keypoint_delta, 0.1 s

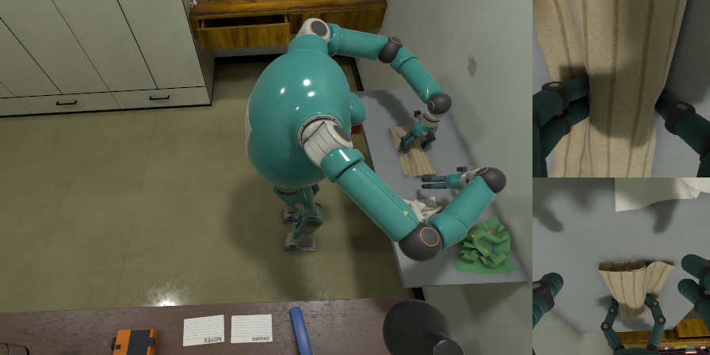R 573 930 542, -1 87 50, -100 0 -2, 101, tips 0 -60 145, 12 58 147, -12 58 146. L 553 992 747, 0 100 -1, 99 0 12, 54, tips 0 37 146, 12 -34 147, -12 -35 147. Base. Camera 1840, -4 85 53, 100 5 0

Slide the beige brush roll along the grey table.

R500500500496500500505500500t500500500i500500500m500500500 L500500500483501498517501502t500495500i500505500m500506500
